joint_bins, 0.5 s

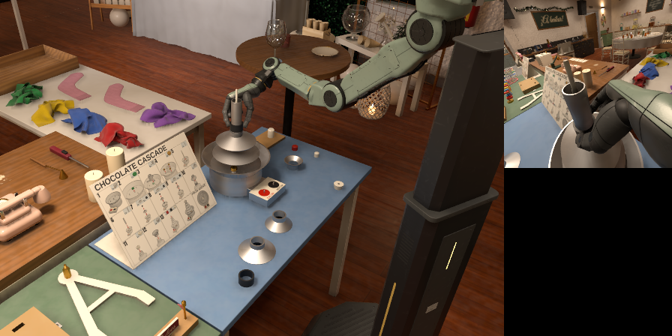R joints -11 37 56 54 -90 -28, 612 315 269, -58 38 -72, 56 83 -2, 28, tips 19 23 149, 20 84 150, 8 54 76, -13 52 67. Torso joints 828. Base. Camera -770 996 1113, 73 -40 -56, -46 -89 3

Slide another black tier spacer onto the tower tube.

128 129 123 128 131 125 66 127 113 130 126 142 131 128 128 128 128 128 128 128 128 128 128
